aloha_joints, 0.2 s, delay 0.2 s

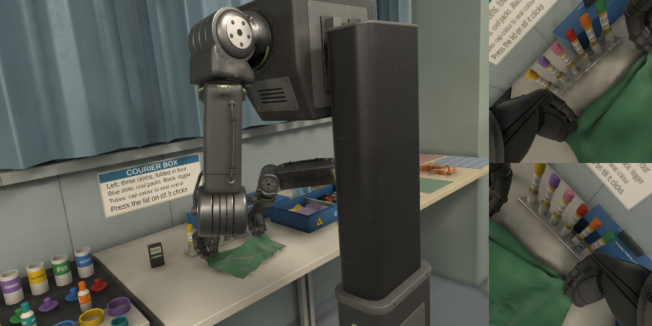R joints -5 14 -35 97 -7 -66 40, 365 -89 25, -21 0 -98, 98 0 -21, 0, tips 15 37 101, 17 50 105, 3 49 104, -11 46 102, -23 47 92. L joints -6 13 -32 98 -7 -64 35, 365 93 26, -20 0 -98, -98 3 20, 0, tips 13 -38 102, 17 -49 105, 3 -47 104, -11 -42 103, -23 -44 92. Torso joints 912. Base. Camera -464 632 473, 76 -63 -19, -65 -75 -10
[-0.112, 0.220, -0.557, 1.712, -0.117, -1.121, 0.610, 0.00, 0.013, -0.038, 0.102, 0.017, -0.049, 0.105, 0.003, -0.047, 0.104, -0.011, -0.042, 0.103, -0.023, -0.044, 0.092, -0.079, 0.243, -0.615, 1.699, -0.121, -1.144, 0.700, 0.00, 0.015, 0.037, 0.101, 0.017, 0.050, 0.105, 0.003, 0.049, 0.104, -0.011, 0.046, 0.102, -0.023, 0.047, 0.092, 0.912, 0.000, 0.000, 0.000]

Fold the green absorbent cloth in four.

[-0.107, 0.218, -0.558, 1.703, -0.119, -1.126, 0.608, 0.00, 0.014, -0.035, 0.103, 0.018, -0.046, 0.104, 0.004, -0.048, 0.105, -0.011, -0.048, 0.103, -0.024, -0.049, 0.092, -0.080, 0.244, -0.615, 1.702, -0.123, -1.146, 0.701, 0.00, 0.015, 0.048, 0.096, 0.017, 0.039, 0.101, 0.004, 0.045, 0.103, -0.011, 0.046, 0.102, -0.023, 0.047, 0.092, 0.912, 0.000, 0.000, 0.000]
